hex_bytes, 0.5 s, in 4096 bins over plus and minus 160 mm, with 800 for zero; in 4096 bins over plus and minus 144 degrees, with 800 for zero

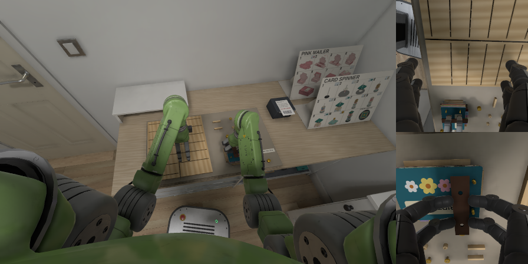R 186 743 345, 0 100 0, -99 0 -16, 18, tips 18 -18 130, 18 16 130, -18 16 130, -18 -18 131. L -72 646 324, 0 100 0, -16 0 99, 126, tips 18 74 147, 18 -75 147, -18 -74 147, -18 74 147. Base. Camera 813, 0 86 52, 100 0 0

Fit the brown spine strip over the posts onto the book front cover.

85B8D887A8147FE801F9180080080080080080080080980D800800800800800800800800800000800800800800800800800800800800800800800800800
